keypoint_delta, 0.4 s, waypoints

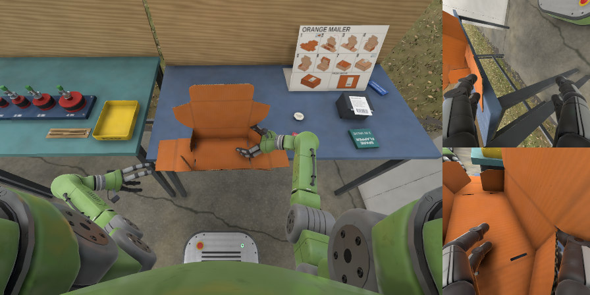R 101 696 438, -80 48 36, 32 -16 93, 90, tips 18 -53 147, 18 53 146, -18 53 147, -18 -53 146. L -339 771 290, 73 60 34, -54 80 -26, 126, tips 19 74 147, 18 -74 146, -18 -74 147, -18 74 146. Base. Head 0 60. Camera 1515, 0 87 50, 100 0 0

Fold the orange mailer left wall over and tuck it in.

R498511496504504507499498498t500500499i500496500m500499499r500499501 L545554473487498521464507552t500499500i500500500m500501499r500500500 B500500500 E501500
